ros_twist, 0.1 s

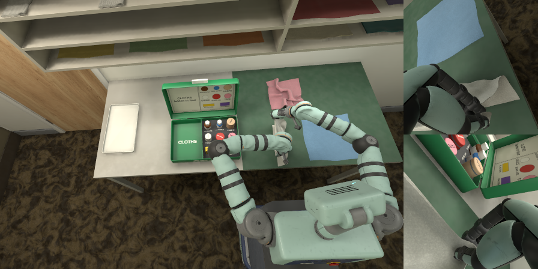R 647 11 107, 26 -3 -96, 24 97 3, 0, tips 13 29 103, 17 38 104, 4 36 104. L 426 22 122, -12 27 -96, -39 88 29, 0, tips 13 -26 104, 17 -37 104, 3 -36 104. Base. Camera 94 363 1209, 40 5 -92, -3 -100 -7

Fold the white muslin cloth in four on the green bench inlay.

right_twist: {linear: {x: -0.011, y: -0.041, z: 0.115}, angular: {x: 0.00, y: 0.00, z: 0.00}}
right_gripper: {position: 0.000}
right_thumb: {thumb_x: 0.000, thumb_y: 0.000, thumb_z: 0.000}
right_index: {index_x: 0.000, index_y: 0.000, index_z: 0.000}
right_middle: {middle_x: 0.000, middle_y: 0.000, middle_z: 0.000}
left_twist: {linear: {x: -0.016, y: -0.064, z: 0.131}, angular: {x: -0.17, y: 0.01, z: -0.12}}
left_gripper: {position: 0.000}
left_thumb: {thumb_x: 0.000, thumb_y: 0.000, thumb_z: 0.000}
left_index: {index_x: 0.000, index_y: 0.000, index_z: 0.000}
left_middle: {middle_x: 0.000, middle_y: 0.000, middle_z: 0.000}
cmd_vel: {linear: {x: 0.000, y: 0.000}, angular: {z: 0.00}}
